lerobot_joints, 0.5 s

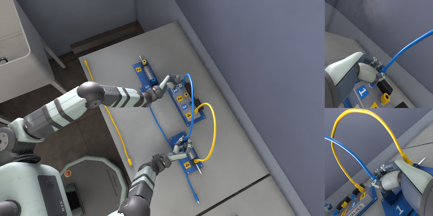R joints 104 -10 24 86 23 74 91, 647 6 90, 70 72 1, 72 -70 1, 8, tips 14 30 104, 21 50 106, 6 50 105, -8 35 47. L joints 103 9 10 69 8 53 84, 755 253 97, 90 -44 -8, -44 -90 2, 8, tips 12 -28 104, 19 -49 105, 5 -50 105, -8 -36 47. Torso joints 658. Base. Camera 447 -77 1009, 17 26 -95, 91 -42 5
{"right_j1.pos": 103.9, "right_j2.pos": -10.2, "right_j3.pos": 23.8, "right_j4.pos": 86.4, "right_j5.pos": 23.1, "right_j6.pos": 74.1, "right_j7.pos": 91.3, "right_grip.pos": 10, "right_thumb_x.pos": 13.8, "right_thumb_y.pos": 29.6, "right_thumb_z.pos": 104.3, "right_index_x.pos": 20.8, "right_index_y.pos": 50.2, "right_index_z.pos": 105.7, "right_middle_x.pos": 5.8, "right_middle_y.pos": 50.0, "right_middle_z.pos": 105.3, "right_ring_x.pos": -8.1, "right_ring_y.pos": 35.4, "right_ring_z.pos": 47.4, "left_j1.pos": 103.0, "left_j2.pos": 9.1, "left_j3.pos": 9.5, "left_j4.pos": 69.3, "left_j5.pos": 8.3, "left_j6.pos": 53.0, "left_j7.pos": 83.7, "left_grip.pos": 10, "left_thumb_x.pos": 11.5, "left_thumb_y.pos": -28.4, "left_thumb_z.pos": 103.9, "left_index_x.pos": 19.2, "left_index_y.pos": -48.5, "left_index_z.pos": 105.0, "left_middle_x.pos": 5.2, "left_middle_y.pos": -49.9, "left_middle_z.pos": 105.1, "left_ring_x.pos": -8.2, "left_ring_y.pos": -35.9, "left_ring_z.pos": 47.0, "t1.pos": 657.8, "forward.pos": 0.0, "left.pos": 0.0, "turn_left.pos": 0.0}

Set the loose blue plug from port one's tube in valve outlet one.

{"right_j1.pos": 103.8, "right_j2.pos": -10.2, "right_j3.pos": 23.8, "right_j4.pos": 86.3, "right_j5.pos": 23.1, "right_j6.pos": 73.9, "right_j7.pos": 91.3, "right_grip.pos": 0, "right_thumb_x.pos": 14.8, "right_thumb_y.pos": 49.1, "right_thumb_z.pos": 96.6, "right_index_x.pos": 18.1, "right_index_y.pos": 39.7, "right_index_z.pos": 101.3, "right_middle_x.pos": 4.7, "right_middle_y.pos": 40.6, "right_middle_z.pos": 100.5, "right_ring_x.pos": -8.1, "right_ring_y.pos": 35.0, "right_ring_z.pos": 47.7, "left_j1.pos": 103.1, "left_j2.pos": 9.4, "left_j3.pos": 9.7, "left_j4.pos": 71.4, "left_j5.pos": 8.5, "left_j6.pos": 54.9, "left_j7.pos": 83.7, "left_grip.pos": 0, "left_thumb_x.pos": 12.3, "left_thumb_y.pos": -45.7, "left_thumb_z.pos": 97.0, "left_index_x.pos": 17.9, "left_index_y.pos": -39.9, "left_index_z.pos": 101.9, "left_middle_x.pos": 4.7, "left_middle_y.pos": -41.5, "left_middle_z.pos": 101.3, "left_ring_x.pos": -8.2, "left_ring_y.pos": -35.9, "left_ring_z.pos": 47.0, "t1.pos": 657.7, "forward.pos": 0.0, "left.pos": 0.2, "turn_left.pos": 0.0}
